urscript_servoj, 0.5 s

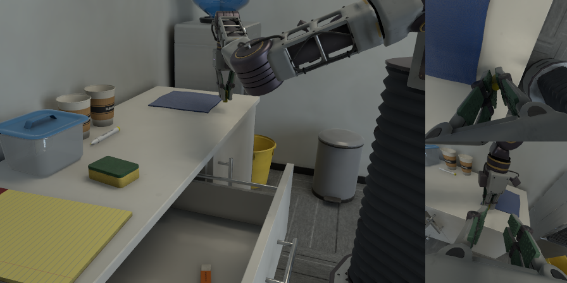R joints 88 14 -101 104 -151 42 -109, 550 234 901, 55 66 -51, 77 -64 0, 44. L joints 48 46 -40 84 60 -102 8, 629 377 792, 0 -1 -100, -23 -97 1, 10. Torso joints 242. Camera -485 978 1122, 83 -41 -37, -44 -90 2
servoj([1.5443, 0.2467, -1.7693, 1.8133, -2.6296, 0.7337, -1.8972]) # right
rq_move(155) # right
servoj([0.8337, 0.8051, -0.6945, 1.4584, 1.0493, -1.7742, 0.1426]) # left
rq_move(232) # left
set_torso([0.242])

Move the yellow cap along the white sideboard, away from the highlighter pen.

servoj([1.5442, 0.2459, -1.7691, 1.8135, -2.6302, 0.7343, -1.8969]) # right
servoj([0.8589, 0.6898, -0.7352, 1.3520, 0.9797, -1.7304, 0.2086]) # left
rq_move(255) # left
